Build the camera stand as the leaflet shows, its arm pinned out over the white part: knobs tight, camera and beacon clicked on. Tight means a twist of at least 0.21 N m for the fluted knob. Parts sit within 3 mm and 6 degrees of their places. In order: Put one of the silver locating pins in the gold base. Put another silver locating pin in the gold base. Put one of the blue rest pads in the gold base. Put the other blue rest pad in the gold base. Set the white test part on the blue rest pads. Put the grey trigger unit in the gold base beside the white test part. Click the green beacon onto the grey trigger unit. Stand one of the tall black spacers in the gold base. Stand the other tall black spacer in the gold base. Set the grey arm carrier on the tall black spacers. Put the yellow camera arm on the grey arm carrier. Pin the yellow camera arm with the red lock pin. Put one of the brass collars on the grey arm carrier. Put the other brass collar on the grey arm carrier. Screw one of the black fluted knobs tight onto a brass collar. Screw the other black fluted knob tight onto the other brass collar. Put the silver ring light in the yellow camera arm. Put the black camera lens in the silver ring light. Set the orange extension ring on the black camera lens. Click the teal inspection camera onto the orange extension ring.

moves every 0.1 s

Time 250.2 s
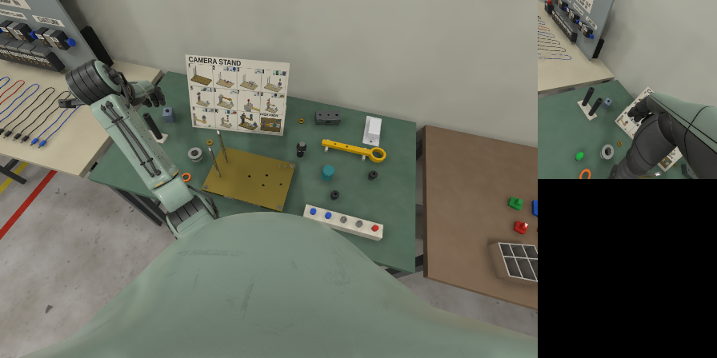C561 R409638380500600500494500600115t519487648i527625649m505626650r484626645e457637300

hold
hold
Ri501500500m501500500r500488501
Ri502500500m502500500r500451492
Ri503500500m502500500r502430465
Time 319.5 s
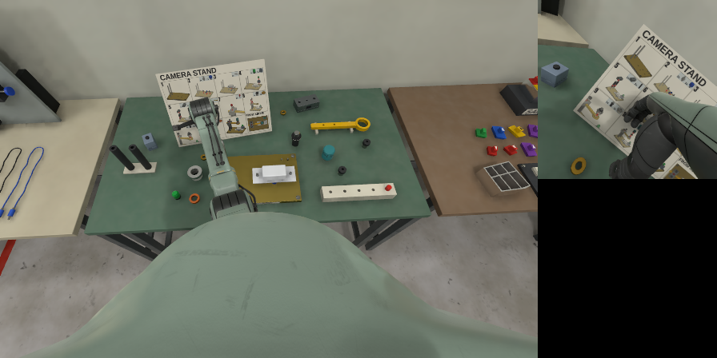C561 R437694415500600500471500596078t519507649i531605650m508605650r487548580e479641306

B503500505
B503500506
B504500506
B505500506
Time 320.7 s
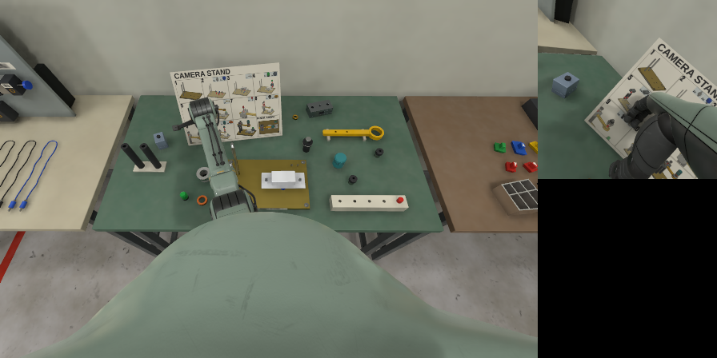C561 R437694415500600500471500596079t519507649i531605650m508605650r487548580e479641306

B505500507
B505500508
Rm500501500 B505500508
B506500507
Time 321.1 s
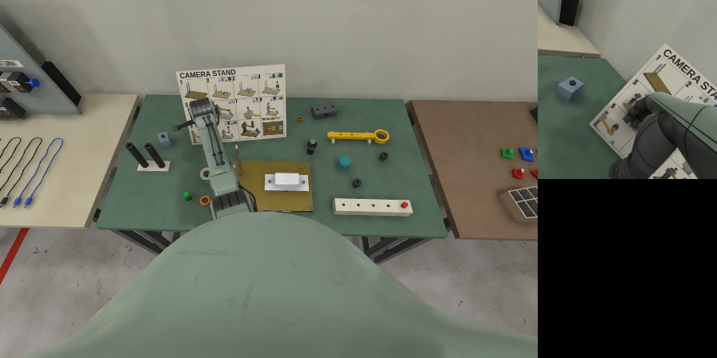C561 R437694415500600500471500596079t519507649i531605650m508605650r487548580e478641306

B506500507
B505500508
B505500508
Rm499501501 B505500507
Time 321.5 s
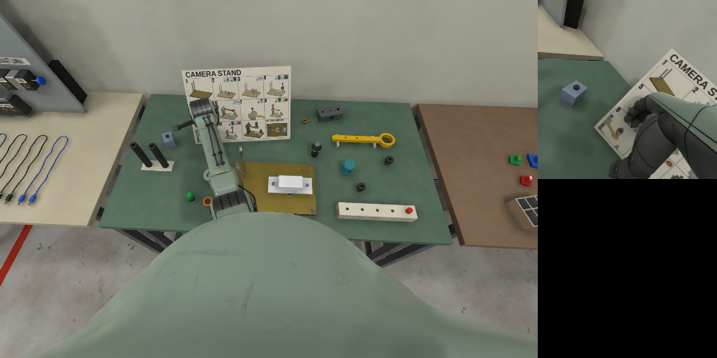C561 R437694415500600500471500596079t519507649i531605650m508605650r487548580e478641306

B505500506
B504500506
Rm500501500 B504500506
B504500506
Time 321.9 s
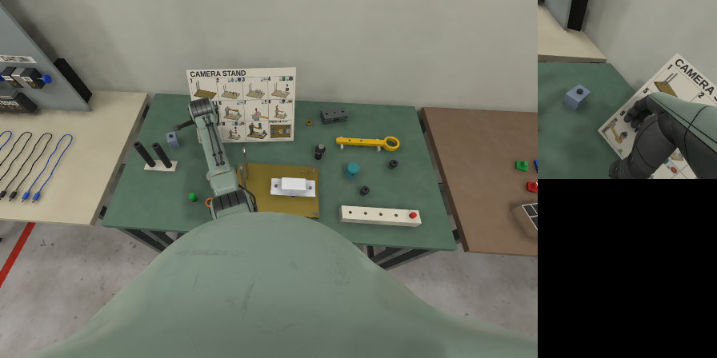C561 R437694415500600500471500596079t519507649i531605650m507606651r487548580e478641306

Rm501501499 B504500506
B504500505
B503500504
B503500504
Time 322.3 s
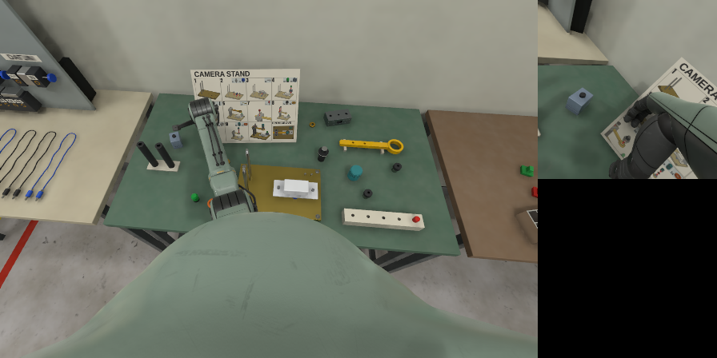C561 R437694415500600500471500596079t519507649i531605650m508606650r487548580e479641306

Rm501500500 B503500504
Rm500499500 B502500504
B502500503
B502500502
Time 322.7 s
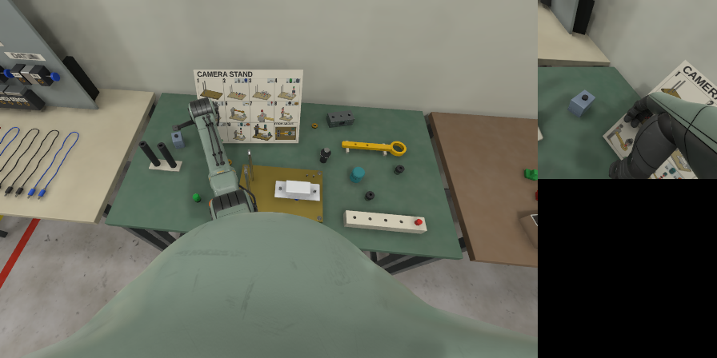C561 R437694415500600500471500596079t519507649i531605650m508605650r487548580e479641306

B501500502
hold
Rm500501500 B501500501
hold
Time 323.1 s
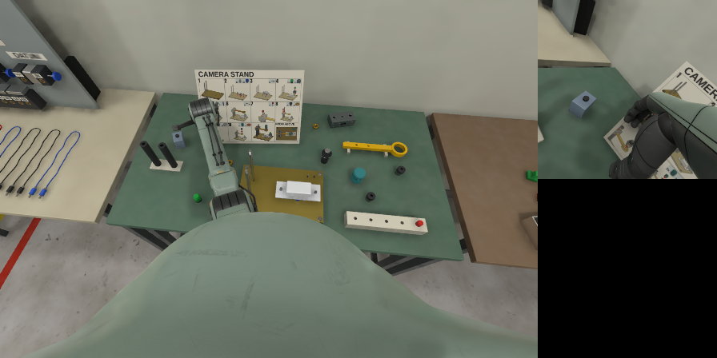C561 R437694415500600500471500596079t519507649i531605650m508605650r487548580e479641307

B506500508
B515500522
R499501501 B524501534
B526501537
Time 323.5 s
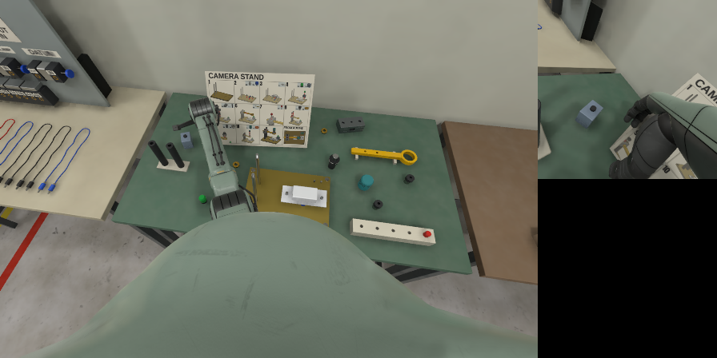C561 R437693416500600501471499596079t519507649i531605650m508605650r487548580e478641307

R498503502 B520501528
B510500514
R502496496
hold
